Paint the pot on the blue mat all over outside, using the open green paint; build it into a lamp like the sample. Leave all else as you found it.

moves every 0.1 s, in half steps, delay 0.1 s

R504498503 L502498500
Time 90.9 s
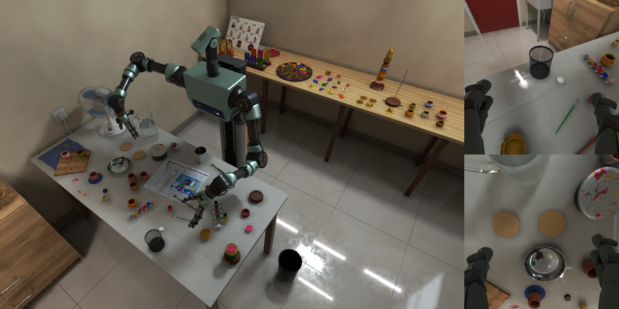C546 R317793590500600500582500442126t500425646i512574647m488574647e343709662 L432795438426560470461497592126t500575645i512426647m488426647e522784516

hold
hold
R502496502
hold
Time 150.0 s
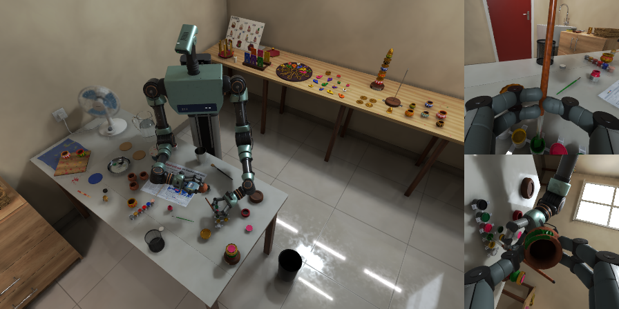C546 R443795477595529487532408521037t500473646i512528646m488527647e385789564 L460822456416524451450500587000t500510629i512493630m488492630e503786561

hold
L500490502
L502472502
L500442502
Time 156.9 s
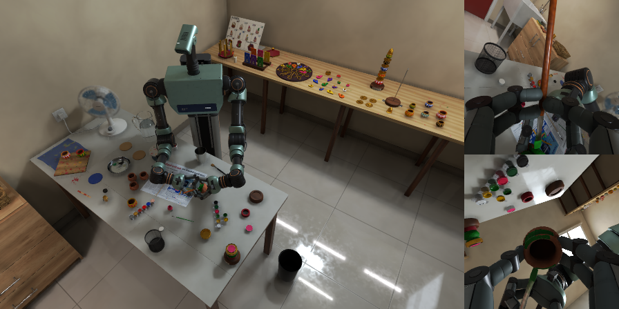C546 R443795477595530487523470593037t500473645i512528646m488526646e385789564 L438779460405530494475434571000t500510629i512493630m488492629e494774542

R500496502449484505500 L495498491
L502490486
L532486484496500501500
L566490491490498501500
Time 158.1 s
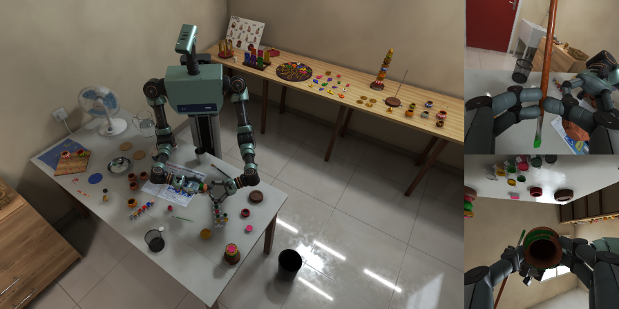C546 R443795477595529487514499599037t500473645i512528646m488527646e385789564 L459788457408526471463467587000t500510629i512493630m488492630e507781553

L502556500471488488500
L502556500471488488500
L504560503473488488500
L504562503477490491500
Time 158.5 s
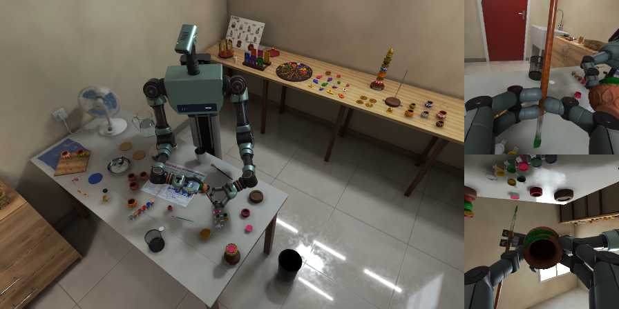C546 R443795477595529487514499599037t500473645i512528646m488527646e385789564 L459799456413526459454488588000t500510629i512493630m488492630e505785560

L502562500485494494500
L500556500
L498532502
hold
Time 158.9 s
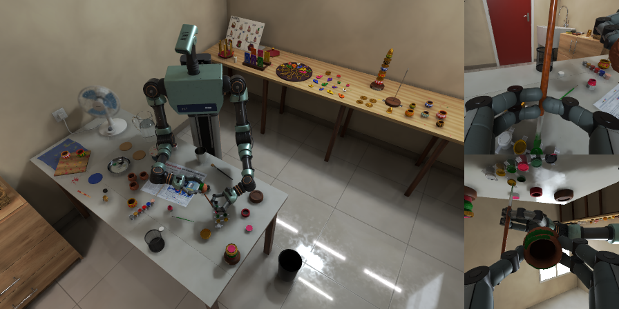C546 R443795477595529487514499599037t500473645i512528646m488527646e385789564 L460814456416524452450500587000t500510629i512493630m488492630e504787563

L500498502
hold
R498498502500500502500
R492502499501502504500
R482504496505506507500
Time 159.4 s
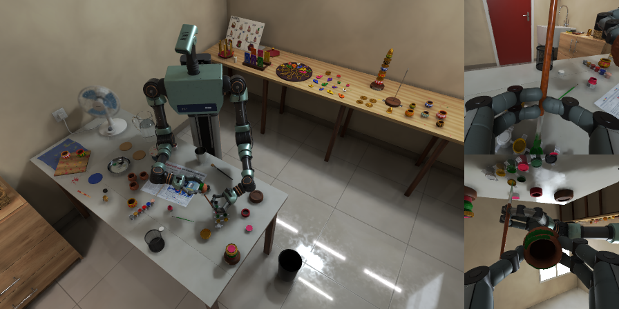C546 R443795477595530487514499599037t500473645i512528646m488527646e385789564 L460814456416524452450500587000t500510629i512493630m488492630e504787563

R467510493510512513500
R453516490515516520500
R447518487519520525500
R446520485519520525500
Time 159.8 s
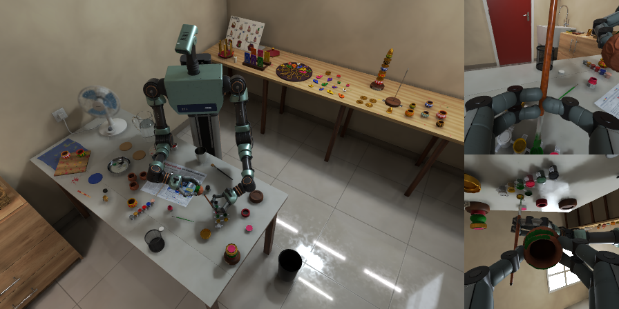C546 R437798475590540482522494597037t500473645i512528646m488527646e381789564 L460814456416524452450500587000t500510629i512493630m488492630e504787563

R444520484521520525500
R444520484521520525500
R444520484519520527500
R444520484519520527500
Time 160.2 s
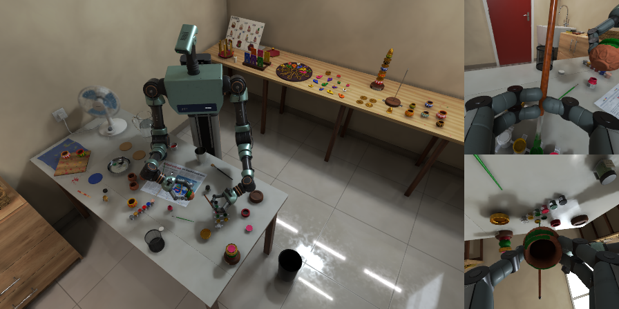C546 R424803471578559477539485591037t500473645i512528646m488527646e377788562 L460814456416524452450500587000t500510629i512493630m488492630e504787563

R444520484519522525500
R446520485521520525500
R444520482521520527500
R446520483519520527500
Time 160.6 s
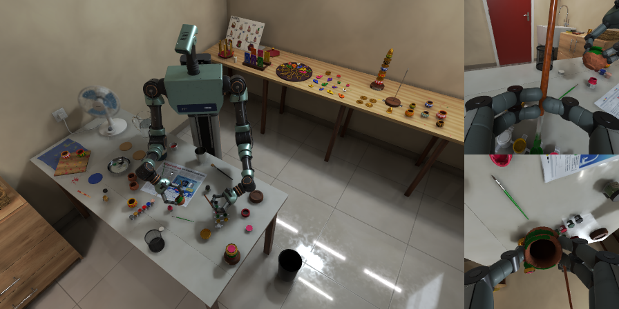C546 R412809467561575476555481581037t500473645i512528646m488527646e374786558 L460814456416524452450500587000t500510629i512493630m488492630e504787563

R444520482519522527500
R446522485521522525500
R446522485521520525500
R444520482519520527500
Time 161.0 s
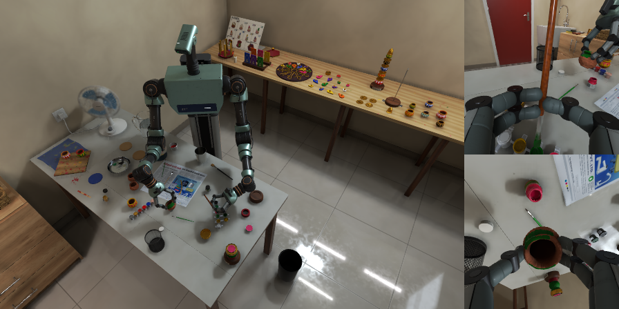C546 R399814463543588481570481568037t500473645i512528646m488527646e373783552 L460814456416525452450500587000t500510629i512493630m488492630e504787563

R444520482519520527500
R446522483519520525500
R446522483521520525500
R446522483519520525500
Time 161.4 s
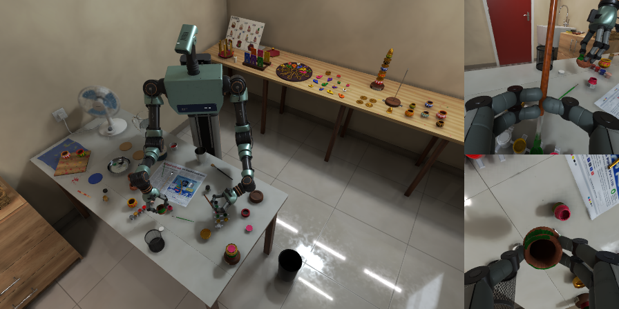C546 R387819460523597490583486554037t500473645i512528646m488527646e373778544 L460814456416525452450500587000t500510629i512493630m488492630e504787563

R454526484515518522500t500514496i500487497
R463534489512514518500
R480540495507508511500
R494540501
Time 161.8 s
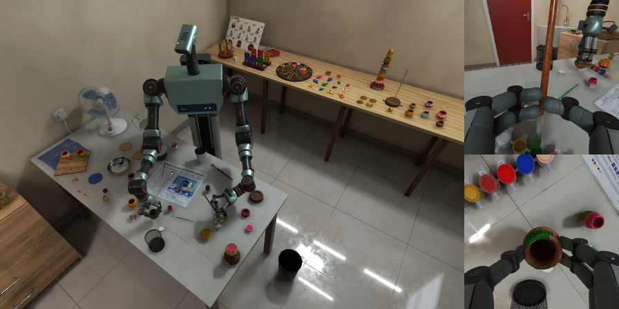C546 R376826456507600500591493542037t500473645i512528646m488527646e373771536 L460814456416525452450500587000t500510629i512493630m488492630e504787563

R500528502
R502514502
hold
hold
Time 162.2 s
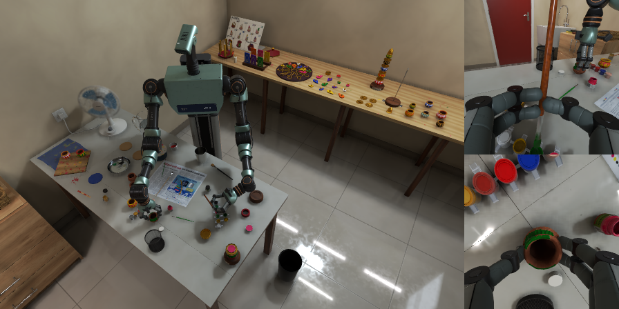C546 R375833456505600501591495541037t500473645i512528646m488527646e374770535 L460814456416524452450500587000t500510629i512493630m488492630e504787563

Rt500511497i500490498m500492498
Rt500504499i500497499m500497499
Rt500499500i500501500m500501500
Rt500498500i500502500m500502500
Rt500497500i500504500m500504500
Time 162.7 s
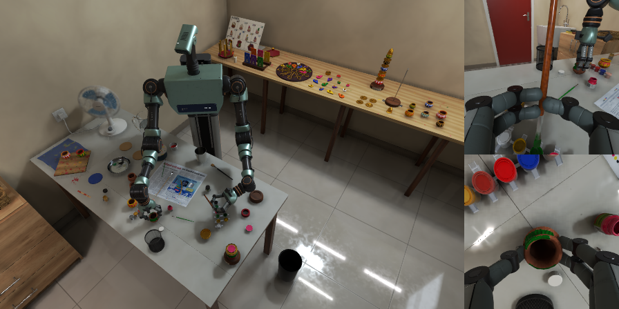C546 R375833456505600501591495541039t500472645i512529646m488527646e374770535 L460814456416525452450500587000t500510629i512493630m488492630e504787563

Rt500496500i500505500m500505500
Rt500490500i500509500m500509500
Ri500506500m500507500
Rt500494500
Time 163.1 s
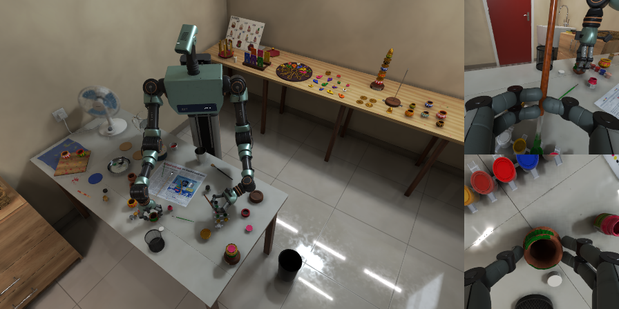C546 R375833456505600501591495541048t500468645i512533646m488532646e374770535 L460814456416524452450500587000t500510629i512493630m488492630e504787563

Ri500501500
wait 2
R500498502500500502500
R500496502499500506500
R502496502497506510500
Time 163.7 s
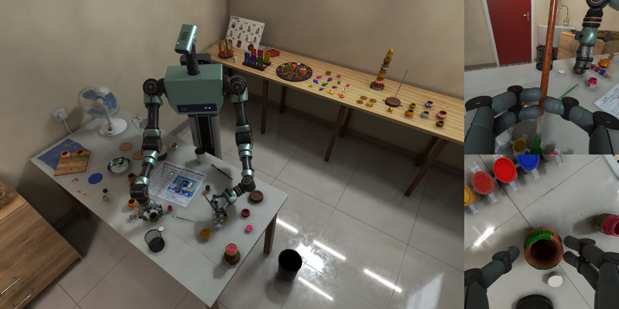C546 R375833456504600501591496541058t500462645i512537646m488537646e374770535 L460814456416525452450500587000t500510629i512493630m488492630e504787563

R501498504497540508500
R499498504500576502500
R497498504500596500500
R498498502500596500500 Li500516490m500512493
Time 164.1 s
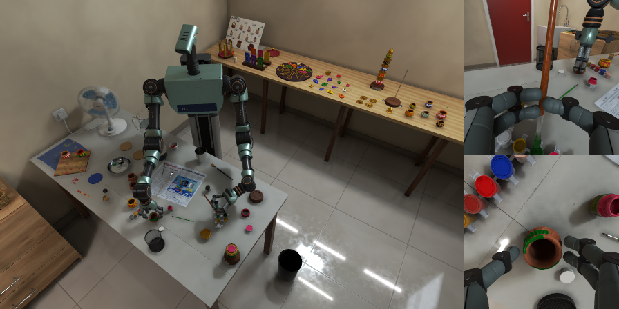C546 R375833456500600500600500505058t500462645i512537646m488537646e375771536 L460814456416524452450500587000t500510629i512493630m488492630e504787563

R500498502500600500500
R502496502500600500500
R502498502500600500500
R500498502500598500500
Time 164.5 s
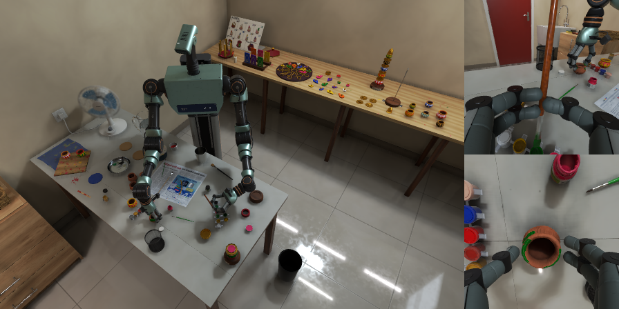C546 R375833456500600500578500437058t500462645i512537646m488537646e375771536 L460814456416525452450500587000t500510629i512493630m488492630e504787563

R500498502500598500500
R499498504500590500500
R500498502500556500500
hold
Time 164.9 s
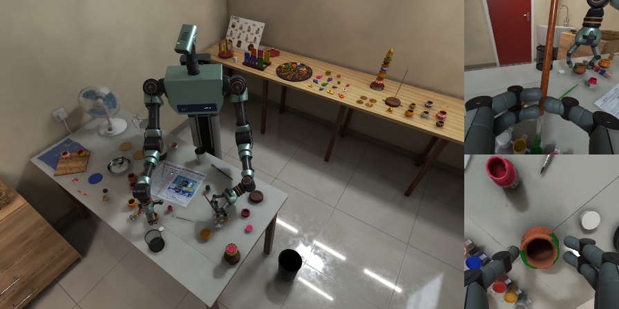C546 R375833456500600500522500402058t500462645i512537646m488537646e375771536 L460814456416525452450500587000t500510629i512493630m488492630e504787563

hold
R499496504498500500500
hold
R499498504500500500500
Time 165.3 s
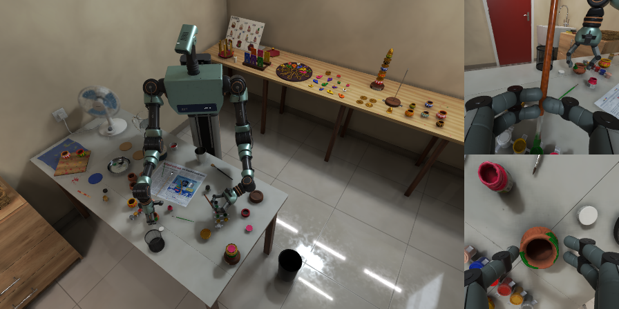C546 R375833456500600500518500402058t500462645i512537646m488537646e375771536 L460814456416524452450500587000t500510629i512493630m488492630e504787563

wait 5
R502498502
hold
hold
hold
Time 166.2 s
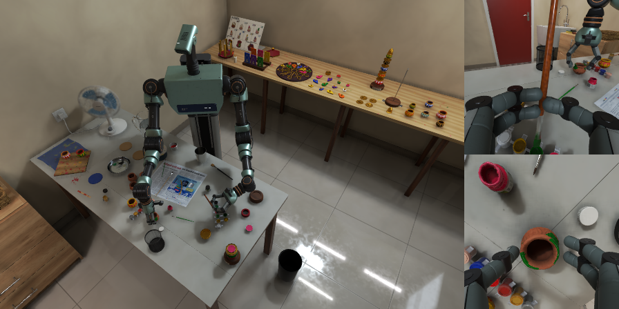C546 R375833456500600500518500402058t500462645i512537646m488537646e375771536 L460814456416524452450500587000t500510629i512493630m488492630e504787563

R501496504t500505500i500495500m500495500
R503496508
Rt500505500
Rt500505500i500495500m500495500
R500496502t500505500i500495500m500495500
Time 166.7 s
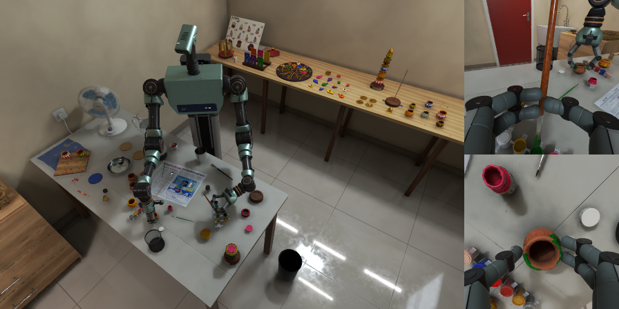C546 R376833457500600500518500402049t500466645i512533646m488533646e376772537 L460814456416524452450500587000t500510629i512493630m488492630e504787563

Rt500505500m500495500
Rt500505500i500495500m500495500
R500496502t500501500i500496500m500499500
R500486502t500501500i500500501
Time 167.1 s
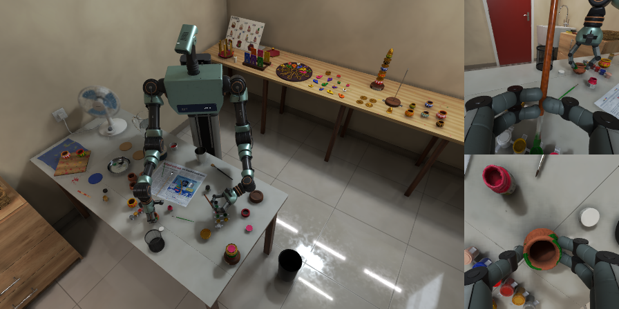C546 R376832457500600500518500402040t500471646i512528646m488528647e376772537 L460814456416525452450500587000t500510629i512493630m488492630e504787563

R500474502t500507498i500497499m500495499
R505458505501502496500t500513496i500492498m500491498
R513448506503506492500t500517495i500488497m500488497
R529452510508512485500t500515496i500489497m500488497
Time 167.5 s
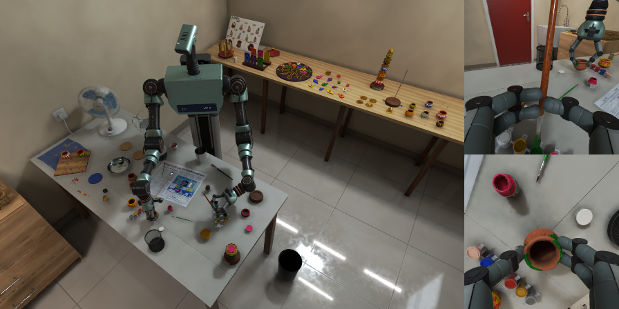C546 R377826457502600500517500401038t500473645i512528646m488528647e375772537 L460814456416524452450500587000t500510629i512493630m488492630e504787563

R543466514511518477500i500488497m500487497
R550472517512522471500
R552474519512522469500 L500500502
R552474519512522471500 L499510504
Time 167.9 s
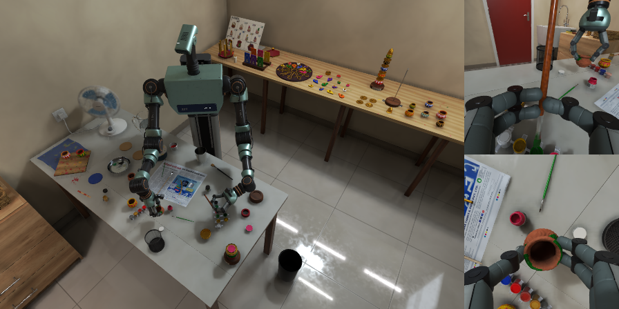C546 R386819460519598506503506400037t500473645i512527646m488528647e375771536 L460814456416525452450500587000t500510629i512493630m488492630e504787563

R550476519514522472500 L499522504
R552476519514522472500 L500530502
R552478519512520471500 L502528500
R554478519512520469500 L502522502
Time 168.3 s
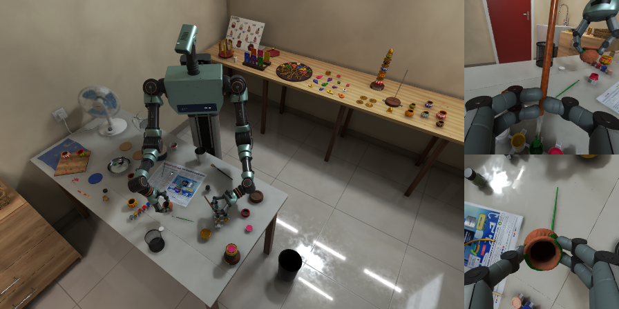C546 R398814463541591510489516402037t500473645i512527646m488528647e374771536 L460820456416524452450500587000t500510629i512493630m488492630e503787562

R550476519512522471500 L499514504
R550476519512522471500
R552476519512522471500 L500500502
R552478517512522471500 L502490502
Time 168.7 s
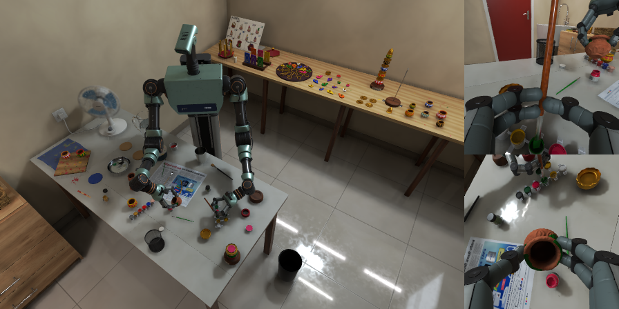C546 R410809467561579510479528406037t500473645i512527646m488528647e374774540 L460822456416524452450500587000t500510629i512493631m488492630e503786561

R552476517512522471500 L502474502
R552476519512520471500 L500446502
R554476521512520469500 L499422506500500502500
R552478521512522469500 L502410516497502506500
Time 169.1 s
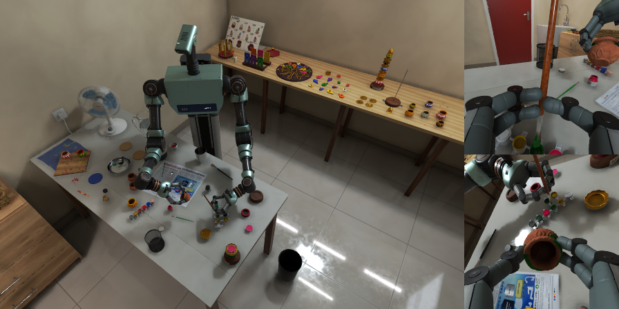C546 R420805470575566506472539412037t500473645i512527646m488528647e375779545 L460816456416525452450500587000t500510629i512493630m488492630e504787563

R554478521512522471500 L502406527495504509500
R554476519512522471500 L503408539492506513500
R554476519512522471500 L504410547492506517500
R552480519512520471500 L506412549491506519500
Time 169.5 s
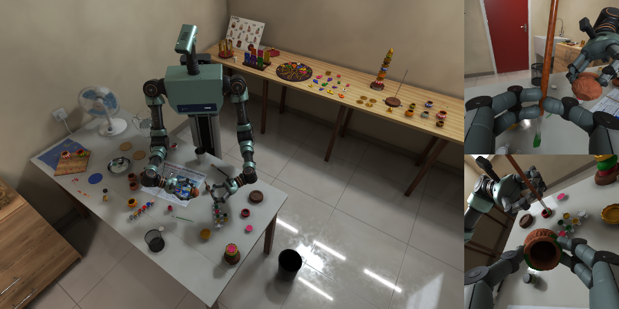C546 R434799474589546496468555423037t500473645i512527646m488528647e378784554 L461795462413517453453500588000t500510629i512493630m488492630e506789568

R546480518511518475500 L504414549491506521500
R534484515509514481500 L494416546491506519500
R521488509504510486500 L480424542492506515500
L455440532495504509500
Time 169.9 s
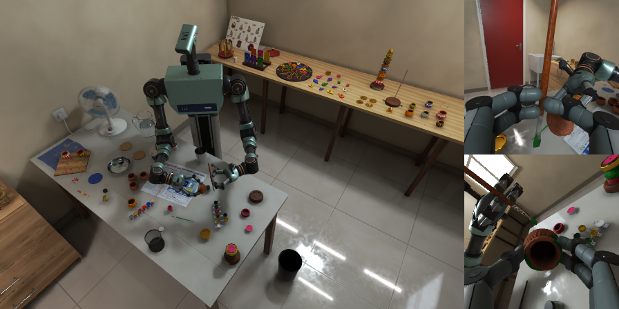C546 R443795477594531488469566431037t500473645i512527646m488528647e384788562 L461776472410502456456499590000t500510629i512493630m488492630e511790576

R502498502 L434454523
L437476520
L457494520
L480502515
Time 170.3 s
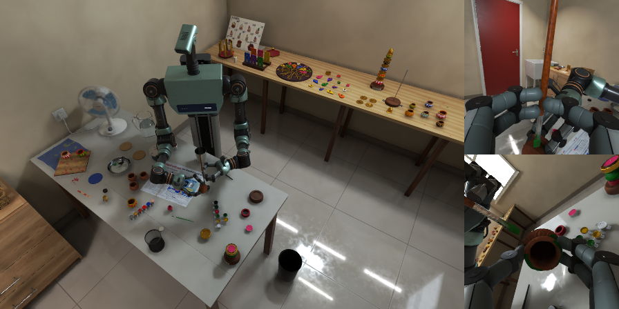C546 R443795476595529486470566431037t500473645i512527646m488528647e385789563 L449769477410499457457499590000t500510629i512493630m488492630e501792578

L495500507
R500498502
hold
hold
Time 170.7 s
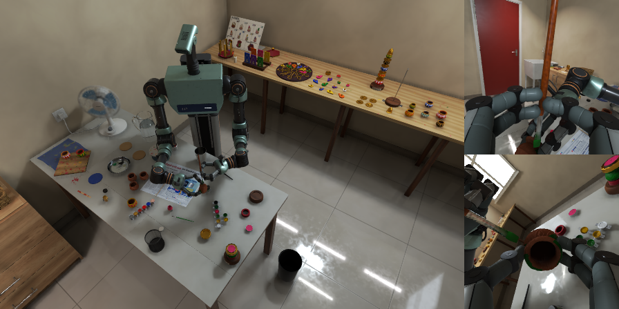C546 R444795477595530487470566431037t500473645i512527646m488528647e385789563 L447769479410498457457499590000t500510629i512493630m488492630e498793580

hold
R500498502508502499500 L500512500
L501524496
R500498502475492503500 L499518494
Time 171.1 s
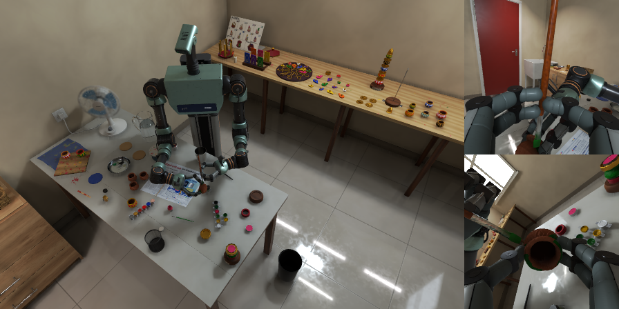C546 R443795477595530487469568433037t500473645i512527646m488528647e385789563 L447770479410499457457499590000t500510629i512493630m488492630e498793580

R500498502438482508500 L499504494
R500494502420476509500 L499500494
R501494504416474511500i500487496m500486496 L499498494
R501496504416472511500 L499498494
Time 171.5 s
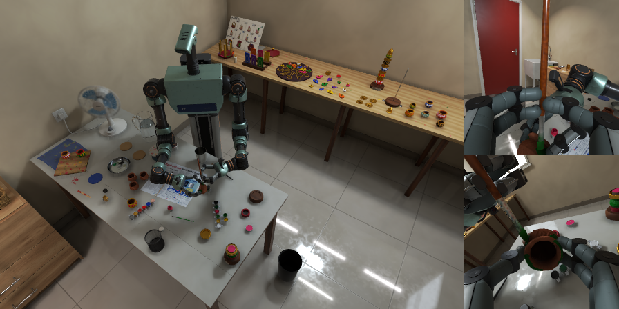C546 R443796476594530486475539411037t500474645i512528647m488528647e385789564 L447772477410498457457498590001t500510629i512492631m488492630e498793579

R499498504416472511500 L499500494
R500496502418474509500 L499500494
R498496502422476508500 L499500494
R500496502451484506500 L499494496
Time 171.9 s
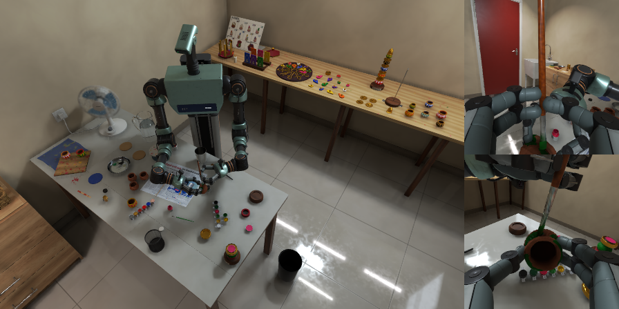C546 R444795476595530487496470405037t500474645i512527646m488528647e385789563 L447772475410499457457498590001t500510629i512492631m488493630e498792578

R499496504482494502500 L498492498i500518488m500510493
L494494501
L487498504
L489502507
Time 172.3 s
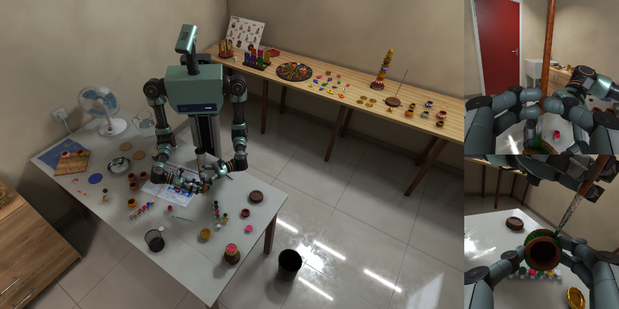C546 R444795477595529487501456410037t500473645i512527646m488528647e385789564 L446772474410499457457498590001t500510629i512493631m488492630e497792576

R498500502506502501500 L495506507
R500498500535510497500 L499506506
R502496500566520491500 L499502506
R502496502580526489500 L501500508
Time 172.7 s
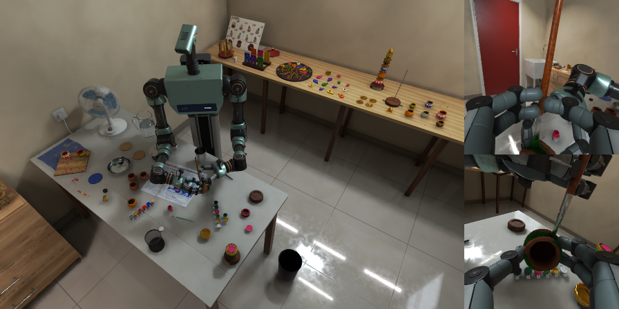C546 R443795477595530487495473404037t500473645i512527646m488527646e385789563 L445773475410499457457499590001t500510629i512493631m488491630e495792578

R500498502582526489500 L501500510i500515489m500513491
R500498502584526489500 L501500510
R500498502582526489500 L499500510
R500496502584526489500 L499500508
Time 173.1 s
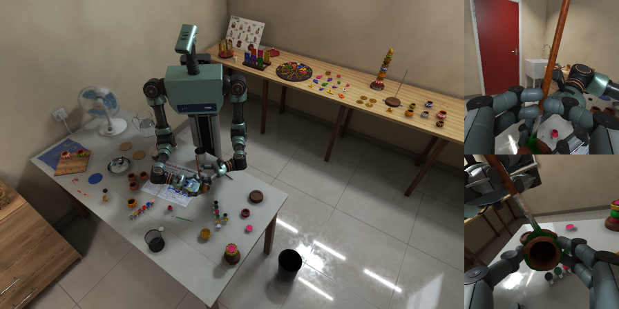C546 R443795477595529487477534409037t500473645i512527646m488528646e385789563 L445773477410498457457499590000t500510629i512494630m488491630e496793579

R500496502578524490500 L501498508
R500496500549516494500 L501488510
L501478510
R500498502 L495478507
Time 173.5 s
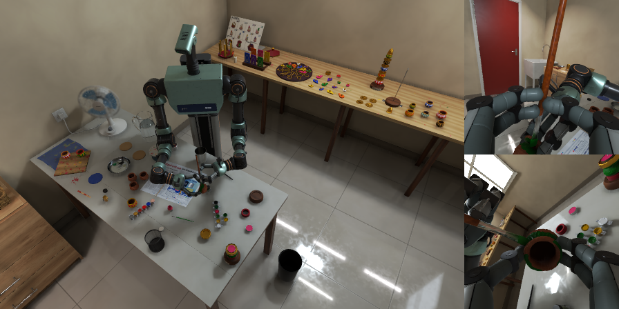C546 R444795477595530487469570436037t500473645i512527646m488528646e385789563 L445772478410499457457499590000t500510629i512494630m488491630e496793580

L489488505
L492502501
R500498502494498501500 L496512497
R500498502465490503500 L499508496
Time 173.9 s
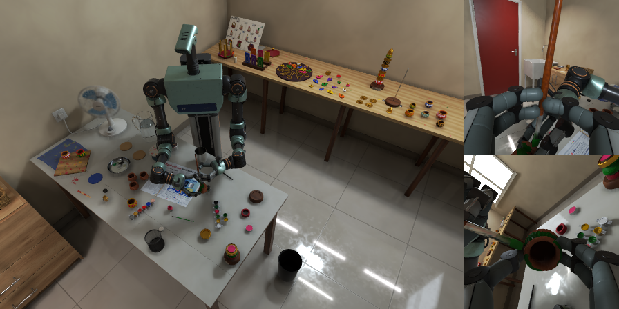C546 R443795477595530487469571436037t500473645i512527646m488528646e385789563 L444771478410499457457499590000t500510629i512493630m488491630e494793580

R500498502434480507500 L499500494
R499498504420474511500 L499498494
R499496504422476510500 L499496494
R500496502451484506500
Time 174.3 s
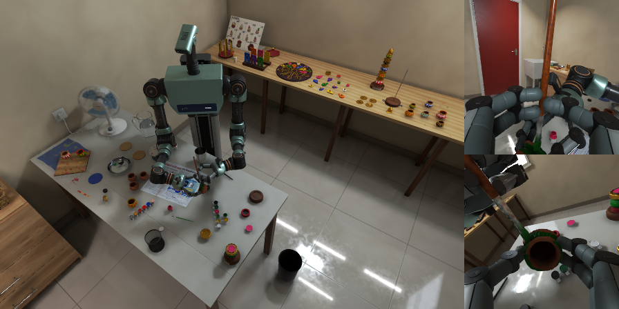C546 R443795477595530487477532408037t500473645i512527646m488528646e385789563 L444771477410499457457499590001t500510629i512493631m488492629e494793579

Lm500512493
hold
R502498502500500500500
hold
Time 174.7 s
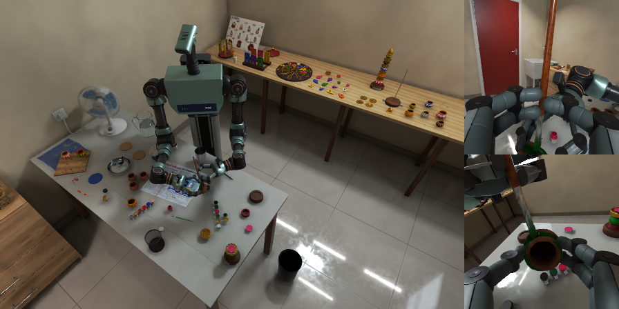C546 R443795477595529487481518403037t500473645i512527646m488528646e385789563 L444771476410499457457499590001t500510629i512493631m488492629e494793578

R500496502494498501500
R500496502465490505500 L498498498
R500498502434480509500 L499498496
R500498502418474509500 L499498494
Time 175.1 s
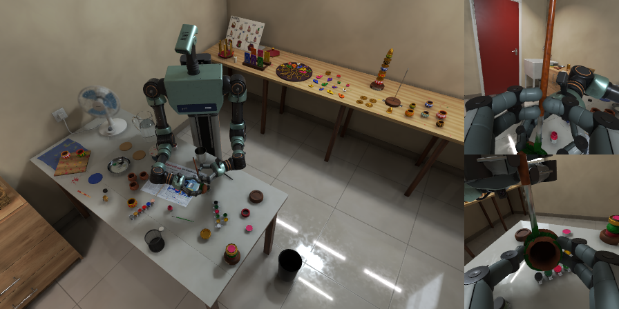C546 R443795476594530487486500401037t500473645i512527646m488528646e385788563 L444771476410499457457498590001t500510629i512493631m488492629e494792578

R500498502422476510500 L499496494
R500496502449484507500 L499490496
R501496504 L500484498
R502498502498500500500 L512490498
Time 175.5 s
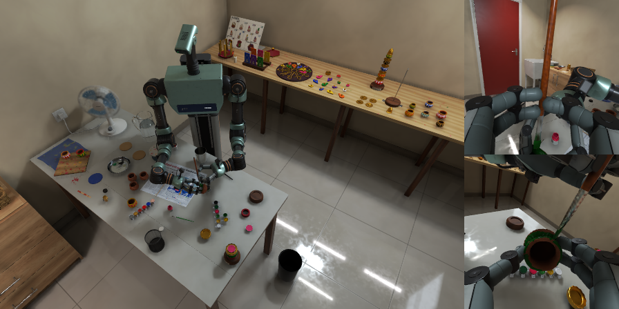C546 R443795476595530487501458409037t500473645i512527646m488528646e385789563 L444770475410499457457499590001t500510629i512493631m488492630e494792576

R500500502 L527500498
L533508498
R500498502494498501500 L530506500
R500498502461488505500 L520502505
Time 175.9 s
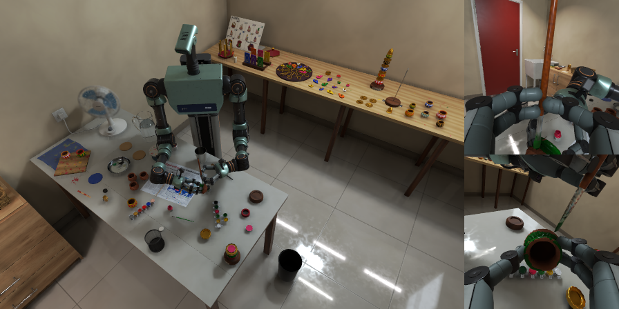C546 R444795476595530487501457410037t500473645i512527646m488528646e385789563 L448770474410499457457499590001t500510629i512493631m488492630e499792576

R500498502426478508500 L507498507
R497498504412472512500 L501496508
R497498504407470514500 L499496510
R500498502408472512500 L501496510
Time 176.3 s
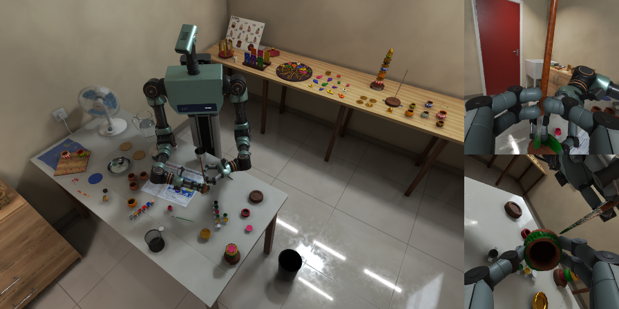C546 R443795477595530487518418446037t500473645i512527646m488528646e385789563 L451771475410499457457499590001t500510629i512493631m488492630e502792576

R500498502408472512500 L501496508
R500498502408470512500 L501498508
R500498502408470512500 L501498508
R500498502406472512500 L501498510
